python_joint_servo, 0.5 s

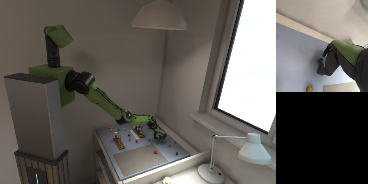R joints 22 36 41 -48 62, 473 -608 792, 1 -2 -100, 32 -95 2, 14, tips 17 26 106, 17 68 108, 7 43 74, -10 40 66. Torso joints 795. Base. Camera -734 -671 1624, 92 21 -33, 25 -97 7
arm.servo_j([0.387, 0.634, 0.721, -0.832, 1.079])
arm.gripper.move(0.014)
arm.move_thumb(0.017, 0.026, 0.106)
arm.move_index(0.017, 0.068, 0.108)
arm.move_middle(0.007, 0.043, 0.074)
arm.move_ring(-0.010, 0.040, 0.066)
torso.move(0.795)
base.move(0.000, 0.000, 0.000)

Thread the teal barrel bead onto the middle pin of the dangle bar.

arm.servo_j([0.447, 0.619, 0.562, -0.692, 1.002])
arm.gripper.move(0.015)
arm.move_thumb(0.017, 0.026, 0.107)
